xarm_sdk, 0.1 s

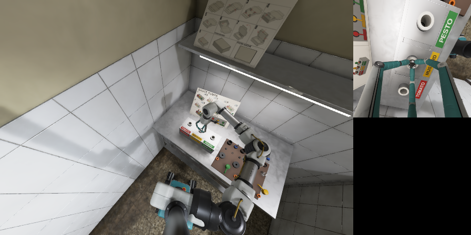R 562 -45 155, -3 1 -100, -85 52 3, 18, tips 0 -15 199, 13 7 199, -13 8 199. Base. Camera 49 15 1097, 51 17 -85, 31 -95 0
arm.set_servo_cartesian([562.3, -44.7, 155.4, 178.4, -0.4, -121.6])
arm.set_gripper_position(87)
arm.move_thumb(0.0, -15.1, 198.7)
arm.move_index(13.2, 7.5, 199.2)
arm.move_middle(-13.3, 8.2, 199.0)
base.move(0.0, 0.0, 0.0)

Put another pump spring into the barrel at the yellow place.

arm.set_servo_cartesian([562.2, -45.2, 156.2, 178.4, -0.4, -121.6])
arm.set_gripper_position(79)
arm.move_thumb(0.0, -16.1, 198.7)
arm.move_index(14.2, 7.5, 199.2)
arm.move_middle(-14.3, 8.2, 199.0)
base.move(0.0, 0.1, 0.0)
